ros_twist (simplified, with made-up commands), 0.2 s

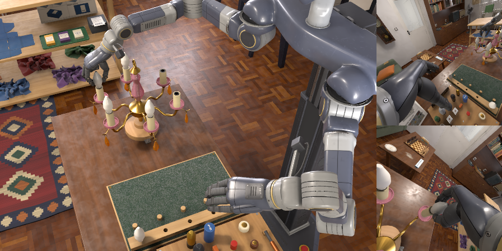R 595 -481 239, 2 -3 -100, 98 -18 2, 26, tips 14 26 124, 24 67 126, 6 67 125, -10 41 58, -21 41 53. L 486 309 432, -7 -41 -91, -85 50 -16, 96, tips 15 12 123, 21 -106 124, 4 -106 125, -13 -107 122, -28 -104 102. Base. Camera 831 738 1217, -32 -62 -72, -89 45 0

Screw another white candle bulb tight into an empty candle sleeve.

right_twist: {linear: {x: 0.000, y: 0.003, z: -0.001}, angular: {x: 0.05, y: -0.01, z: -0.99}}
right_gripper: {position: 0.011}
right_thumb: {thumb_x: 0.000, thumb_y: 0.000, thumb_z: 0.000}
right_index: {index_x: 0.000, index_y: 0.000, index_z: 0.000}
right_middle: {middle_x: 0.000, middle_y: 0.000, middle_z: 0.000}
right_ring: {ring_x: -0.001, ring_y: 0.004, ring_z: -0.005}
right_little: {little_x: 0.000, little_y: 0.000, little_z: 0.000}
left_twist: {linear: {x: 0.000, y: 0.000, z: 0.000}, angular: {x: 0.00, y: 0.00, z: 0.00}}
left_gripper: {position: 0.096}
left_thumb: {thumb_x: 0.000, thumb_y: 0.000, thumb_z: 0.000}
left_index: {index_x: 0.000, index_y: 0.000, index_z: 0.000}
left_middle: {middle_x: 0.000, middle_y: 0.000, middle_z: 0.000}
left_ring: {ring_x: 0.000, ring_y: 0.000, ring_z: 0.000}
left_little: {little_x: 0.000, little_y: 0.000, little_z: 0.000}
cmd_vel: {linear: {x: 0.000, y: 0.000}, angular: {z: 0.00}}
